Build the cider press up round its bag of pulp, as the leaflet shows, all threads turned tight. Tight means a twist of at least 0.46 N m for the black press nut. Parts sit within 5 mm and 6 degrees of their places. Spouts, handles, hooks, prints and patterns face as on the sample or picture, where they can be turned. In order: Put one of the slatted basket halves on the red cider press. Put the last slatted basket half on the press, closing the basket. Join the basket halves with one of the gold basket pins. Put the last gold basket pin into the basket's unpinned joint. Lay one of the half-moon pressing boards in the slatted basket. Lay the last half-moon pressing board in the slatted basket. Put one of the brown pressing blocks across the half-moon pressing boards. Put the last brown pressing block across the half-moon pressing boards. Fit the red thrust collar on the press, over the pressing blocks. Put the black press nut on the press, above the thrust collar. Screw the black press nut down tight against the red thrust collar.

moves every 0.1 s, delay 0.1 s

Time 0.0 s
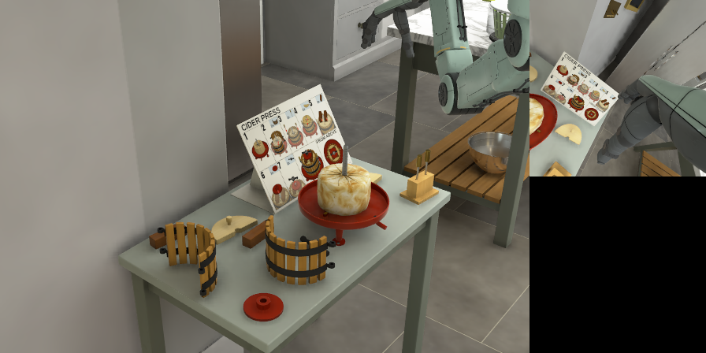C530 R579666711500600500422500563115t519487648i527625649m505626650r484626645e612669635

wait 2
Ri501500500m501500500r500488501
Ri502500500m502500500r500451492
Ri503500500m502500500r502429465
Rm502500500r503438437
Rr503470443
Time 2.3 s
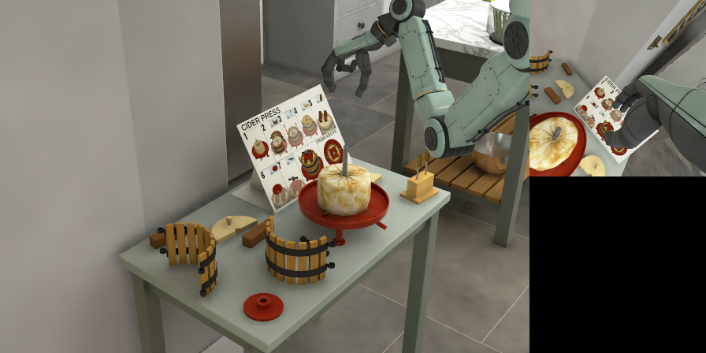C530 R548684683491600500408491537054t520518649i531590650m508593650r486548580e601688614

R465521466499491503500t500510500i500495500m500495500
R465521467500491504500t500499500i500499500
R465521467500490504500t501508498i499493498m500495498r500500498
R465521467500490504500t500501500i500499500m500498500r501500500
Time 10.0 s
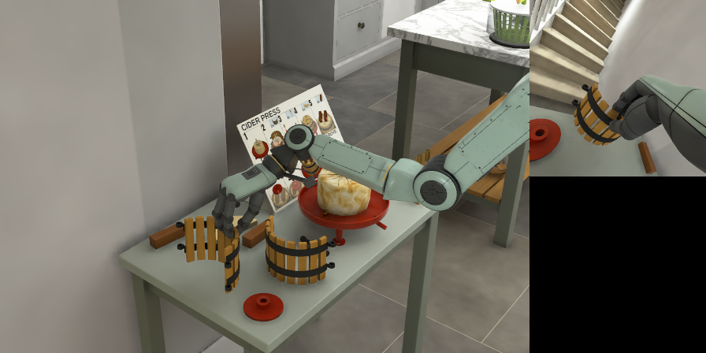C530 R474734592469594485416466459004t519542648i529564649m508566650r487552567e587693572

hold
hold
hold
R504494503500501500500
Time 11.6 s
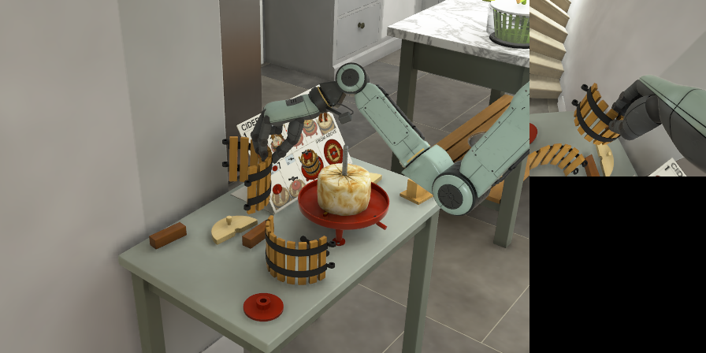C530 R496698616465594498406465495004t520542648i531564649m509566650r487552567e599698574

R524459527500513499500
R524459527500512499500
R524458528500512500500
R525459528500514500500
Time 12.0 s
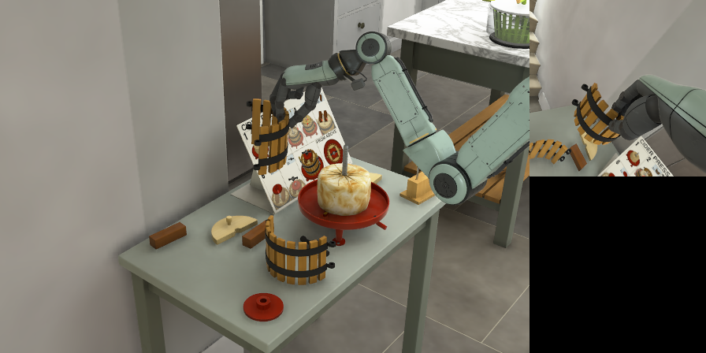C530 R507680627466594504407465514004t520542648i531564649m509566650r487552567e598695581

R527462527500515500500
R533470525501516500500
R539481522501517499500
R543500515500517499500
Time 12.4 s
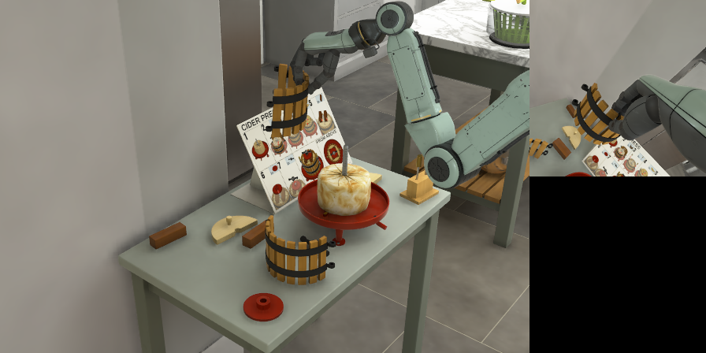C530 R519663639467594511412465533004t520542648i531564649m509566650r487552567e597690589

R544518508500516500500
R540532501500513500500
R536539496500511499500
R533543493500510499500
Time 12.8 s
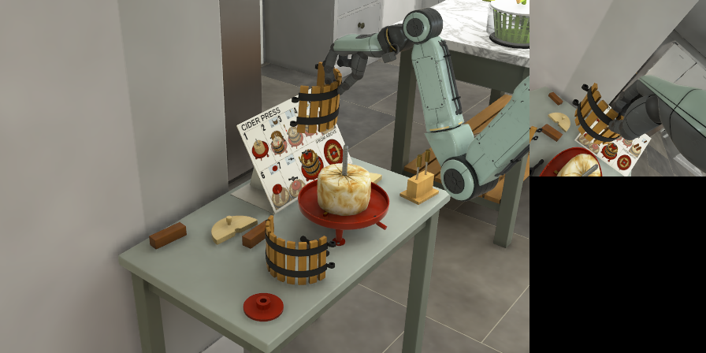C530 R539668644471594520424465555004t520542648i531564649m509566649r487552567e607697582

R532544492500510499500i498491497
R532543491500510500500
R531542491501509500500
R528539492501508499500
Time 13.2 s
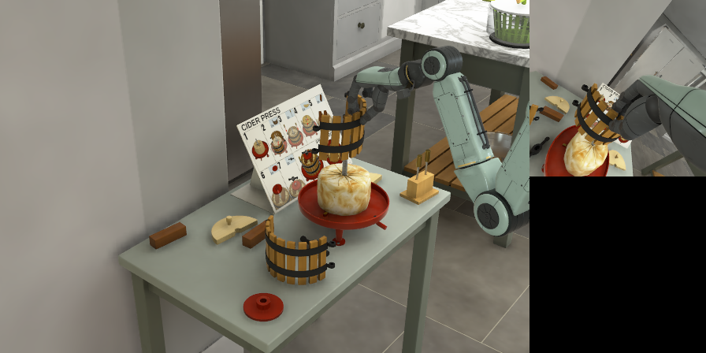C530 R554687641475594523433466566004t520542648i531564650m509566649r487552567e622707562

R524533494500507499500
R517523496500505500500
R510513498500503500500
R505505499
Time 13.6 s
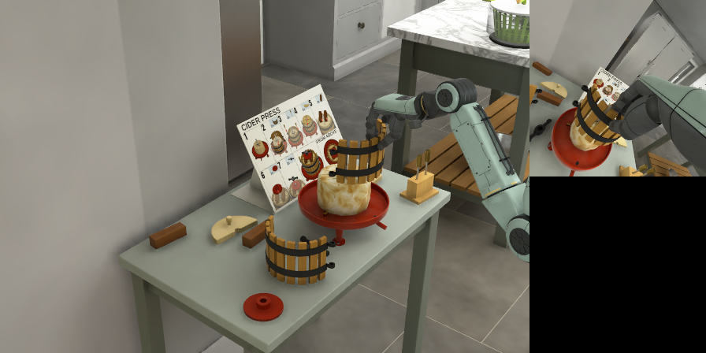C530 R564702638478594526440466572004t520542648i531564650m509566649r487552567e633710545

hold
hold
hold
hold
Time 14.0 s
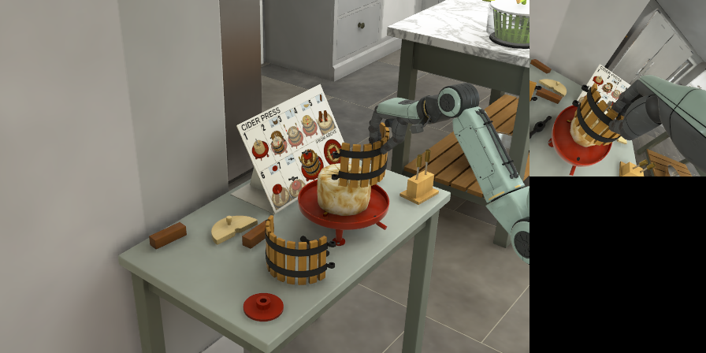C530 R565703638478594526441466573004t520542648i531564650m509566649r487552567e634710543

R499503501499503499500
R497508502497505498500
R496516502496505499500
R497524502497504499500
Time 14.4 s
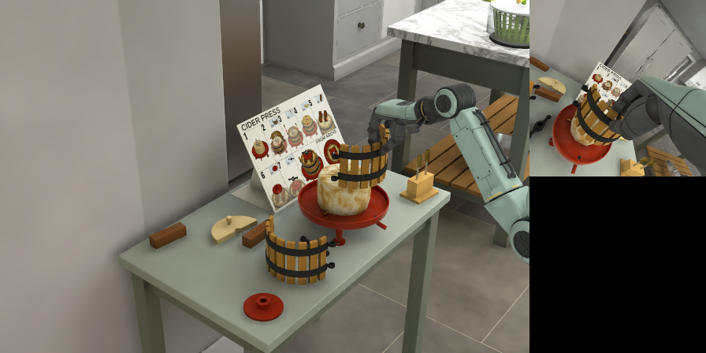C530 R565705638480595525443469576004t520542648i531564650m509566649r487552567e633710544

R499530501
R499533501
R499534501500500500500
R498533501
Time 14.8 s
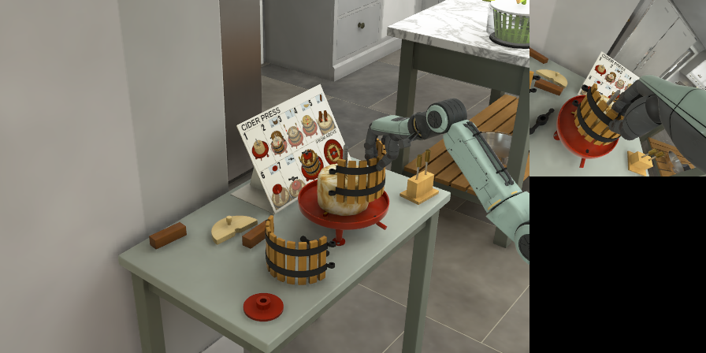C530 R564718639482596522445472579004t520542648i531564650m509566649r487552567e636710540

R496526503
R494517505
R492507507
R490502508
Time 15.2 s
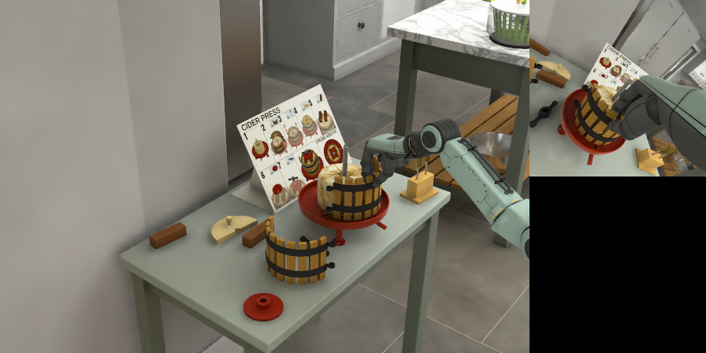C530 R562730641482596522445472579004t520542648i531564650m509566649r487552567e637710538

R492500506t503524491m497486492
R495500504
hold
Ri498491496m501487493
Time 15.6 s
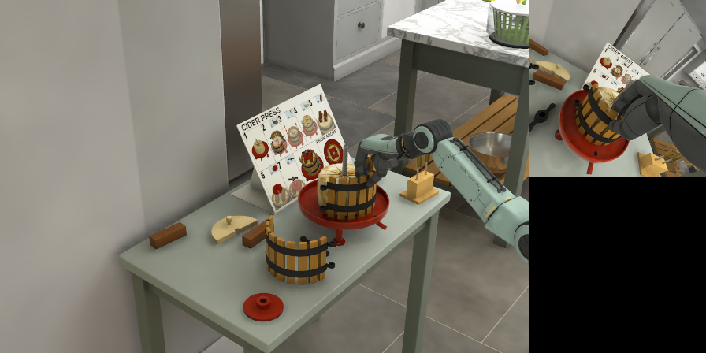C530 R559731643483596522445472579004t520542648i531564650m506566649r487552567e635710541

hold
hold
hold
R500498500m497486492
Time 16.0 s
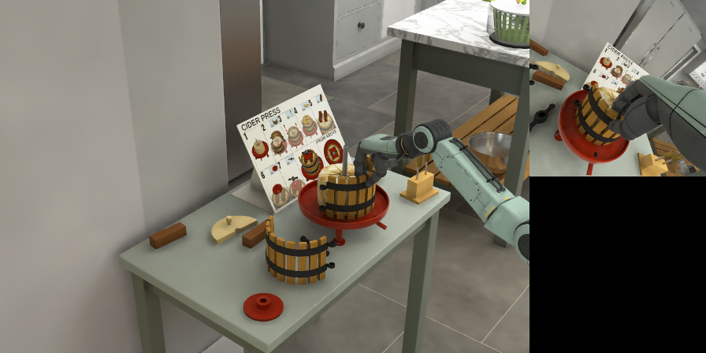C530 R559731644482596522445472579004t520542648i531564650m510566649r487552567e635710541

R500498500500498500500
R500499499500496500500
Rm500487493
R500500500
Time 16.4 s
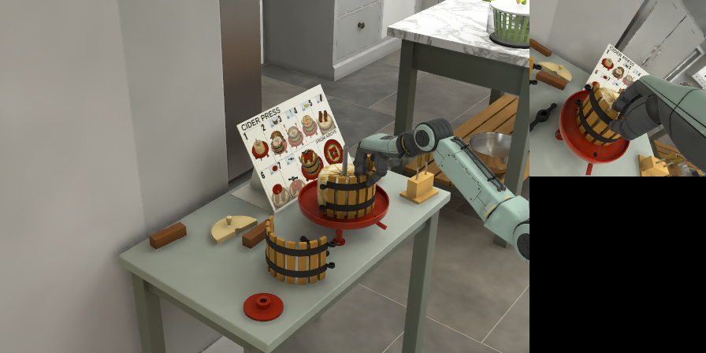C530 R559731643482596521443472577004t520542648i531565650m506565649r487552567e635710542

hold
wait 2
R500498499
R500498499500499499500
R500499500
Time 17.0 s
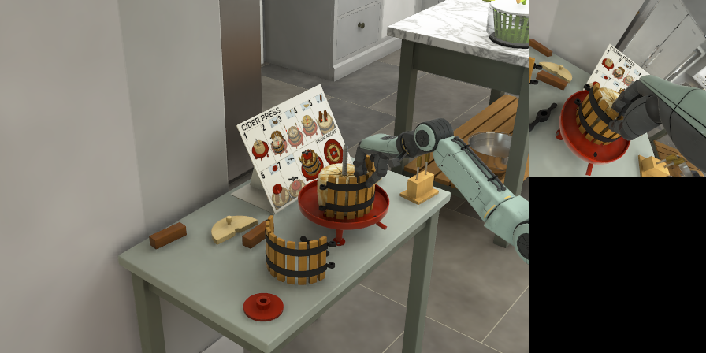C530 R559731643482596521443472577004t520542648i531564650m509566649r487552567e635710542

R500500501500500499500
R500500500
hold
hold
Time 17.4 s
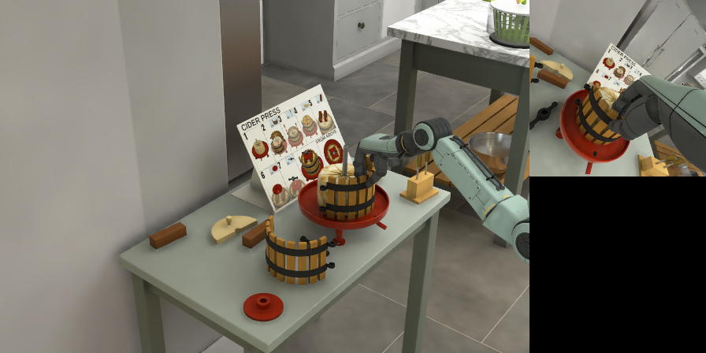C530 R559731643483596521442473577004t520542648i531564650m509566649r487552567e634710542

R500500500t501512496i499495498m499493497
Rt501500500i500499500m500499500
Rt500499500i500501500m500501500
hold
Rt500500499i500501499m500501499
Rt500499500i500501500
Rt500496500i500506500m500505500r500500501
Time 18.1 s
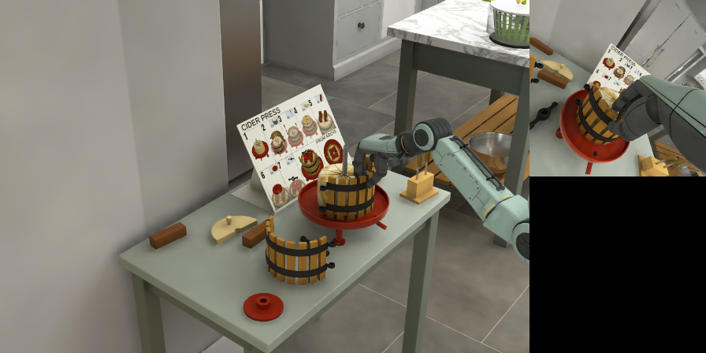C530 R559731643483596521442473577008t520539648i531566650m509568649r487552567e634710542

Rt499492500i500512500m500511500r500498505
Ri499510500m500509500r500499506
Rt500497500m500506500r500499506
Rt500501500r500499506
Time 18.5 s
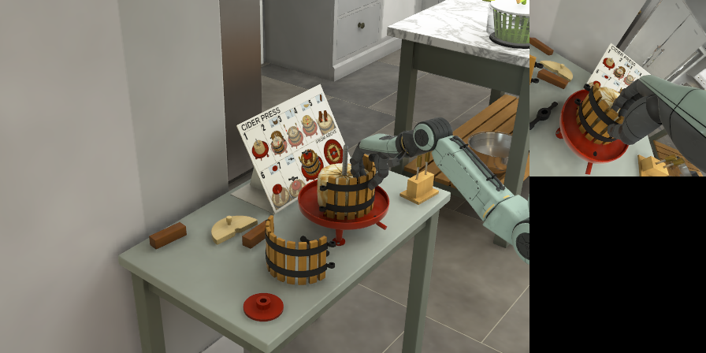C530 R559731643483596521442473577026t519532648i531577650m509577649r487551572e634710542

Rr500498505
R500497500r500498505
R500492500
R499485499500499500500t500499500i500502500m500502500
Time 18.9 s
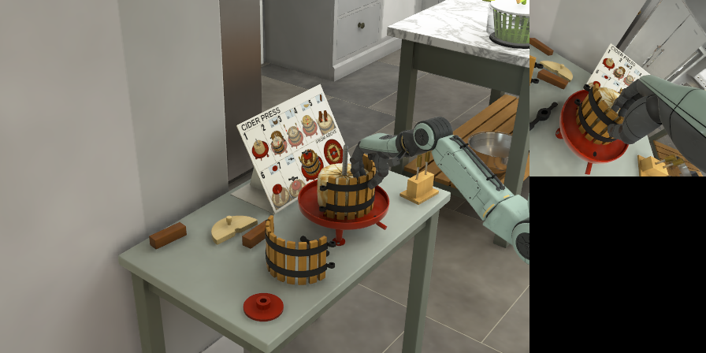C530 R559730643483596521442473577025t519534648i530577650m509578649r487549579e634710542

R497477497500497499500
R489477491499491498500
R476486481497481496500
R466495474496473494500
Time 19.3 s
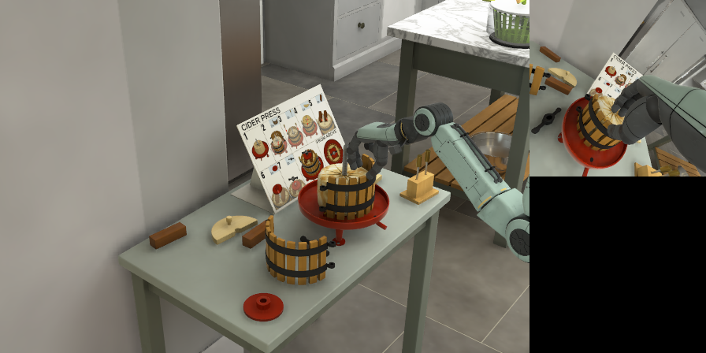C530 R555722640483597518434475571027t519533648i530579650m509580649r487548580e632710546

R462501471496469493500
R461504470496468493500
R461507469498468493500
R461510469499468493500
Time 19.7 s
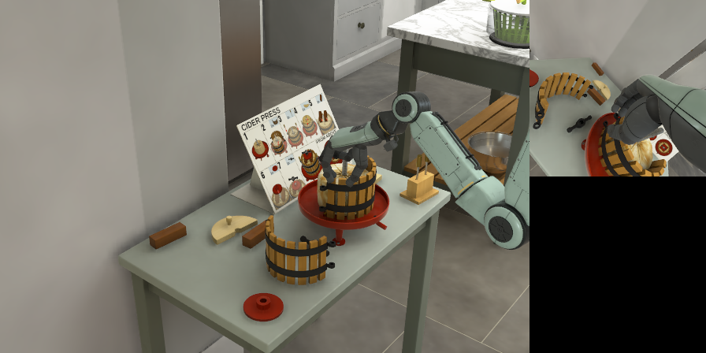C530 R539722628488599507407487534028t519533648i530579650m509580649r487548580e624708556

R461512468500469492500
R460513468501469492500
R460513468501469493500
R460513468501468493500
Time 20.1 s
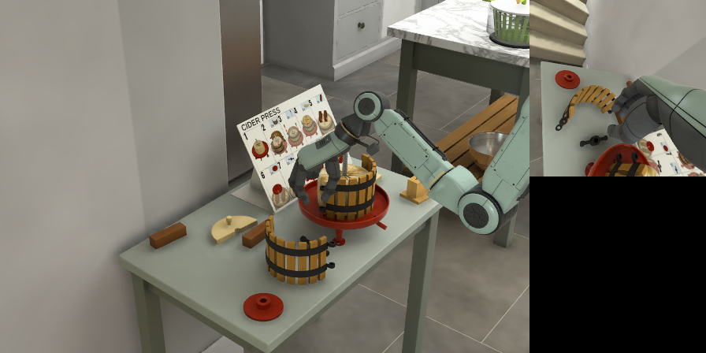C530 R521727614498600505401499488028t519533648i530579650m509580649r487548580e611705565

R461513468501469492500
R464512469501471493500
R468511473500475494500
R476508480500481496500
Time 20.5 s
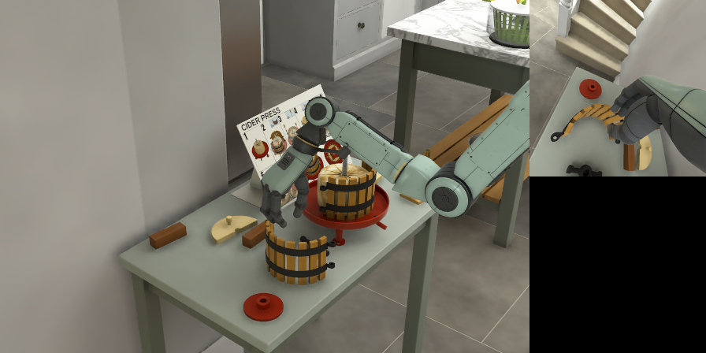C530 R505733601508599508417511446028t519533648i530579650m509580649r487548580e594697571

R485505487500488498500
R493502493500493499500
R497501497
R499500500
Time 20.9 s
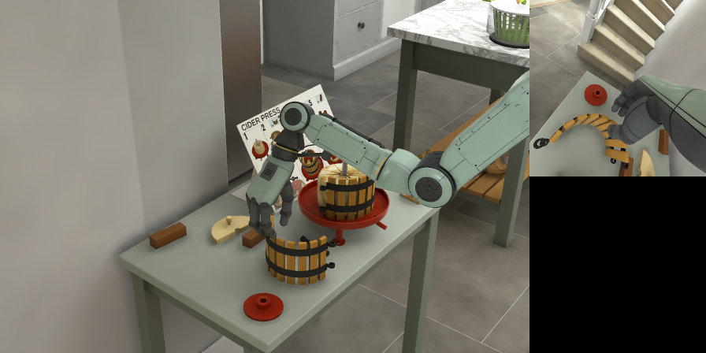C530 R499735597510599509427514433028t519533648i530579650m509580649r487548580e584691572

hold
hold
R501503500
R500507500
R500512500
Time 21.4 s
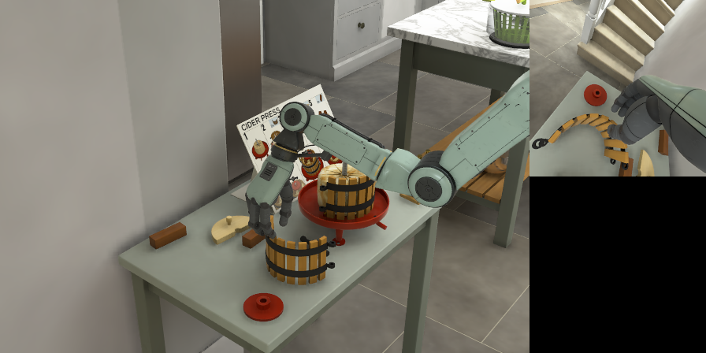C530 R499735597510599509427514433028t519533648i530579650m509580649r487548580e584691572

R500515500
R500516500
R500515500
R500512500
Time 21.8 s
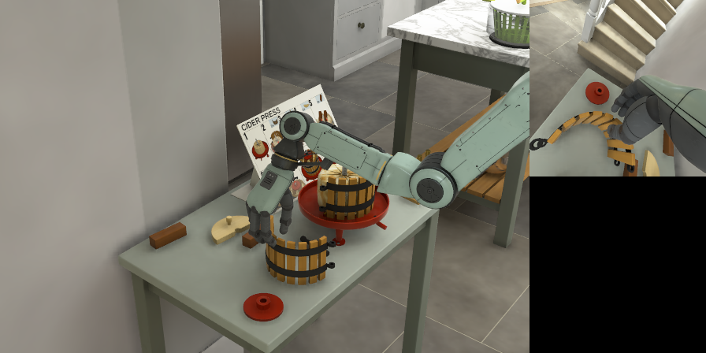C530 R499742597510599509427514433028t519533648i530579650m509580649r487548580e585692572

R500508500t500501500i500499500m499499500
R500504500t500504500i500495500m499496500
hold
Rt500504500i500495500m500496500
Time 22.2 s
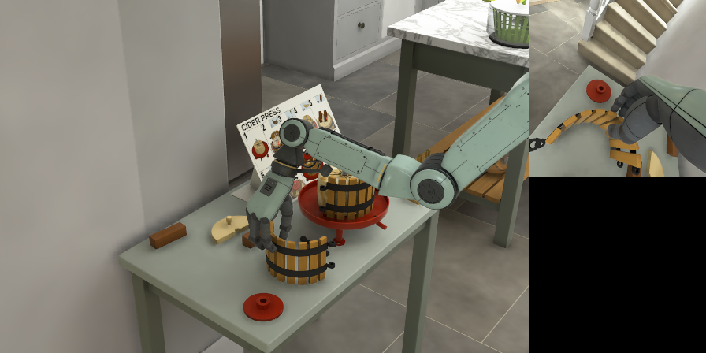C530 R499745597510599509427514433025t519534648i530578650m508579649r487548580e585692572

Rt500503500i500495500m500496500
Rt500503500i500495500m500496500
Rt500503500i500495500m500496500
Rt500503500i500495500m500496500
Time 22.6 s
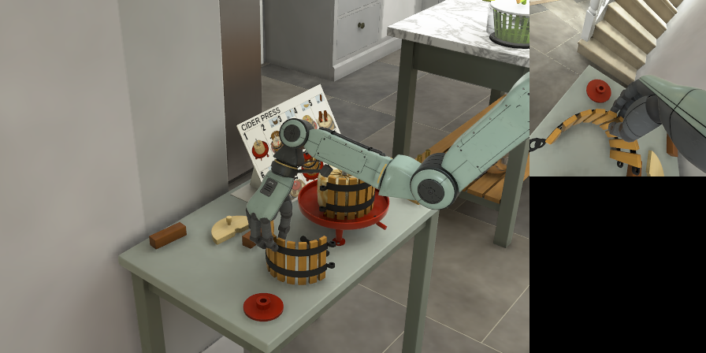C530 R499745597510599509427514433015t520538648i530571650m508573649r487548580e585692571

Rt500503501i500499500m500496501
Rt500503500m500496500
Rt500504500m500495500
Rt500505500i500501500m500495500
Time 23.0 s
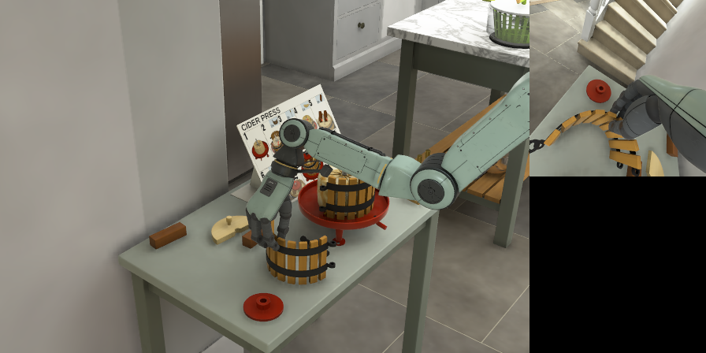C530 R499745597510599509427513433008t520542649i531569650m508569650r487548580e585692571

Rt500505500m501500500
Rt501509497i499495498m500496497r500500499
Rt502518493i499490497m499492495r500500496
Rt502525489i498486495m499487493
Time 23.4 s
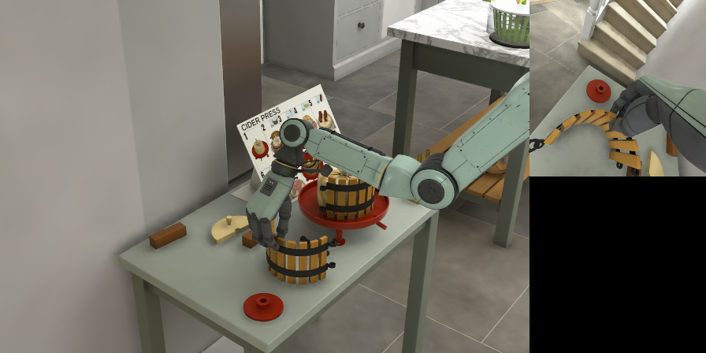C530 R499745597510599509427513433006t520544650i531570650m508567651r487548580e585692571

Ri498488496r500500496
R500499500i497488496m499487494r500500497
R500497500t502524490r500500497
R500492500r500500497
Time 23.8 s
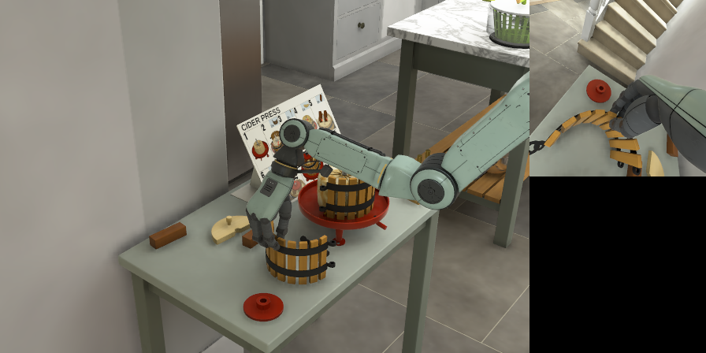C530 R499746597510599509427513433002t520546648i531567650m509567649r487548575e585692571

R500486500i498488495r500501497
R501476501501501500500
R502465505501503500500t502525490r500501497
R505460516500509499500
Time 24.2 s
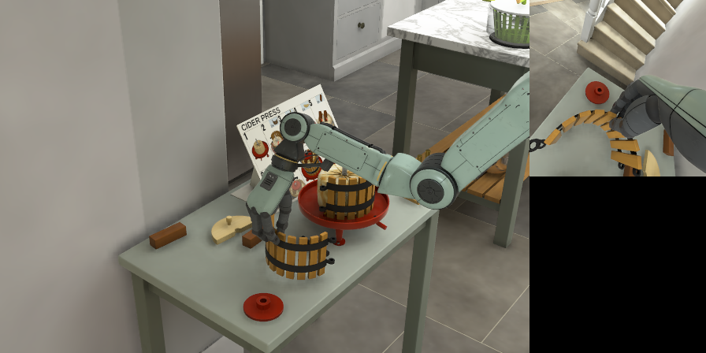C530 R499740597509599510427513433002t520545648i530567650m508566649r487549571e585692572

R508459527499515499500
R510460534500518499500r500501498
R511460536500520499500
R511462537500521500500
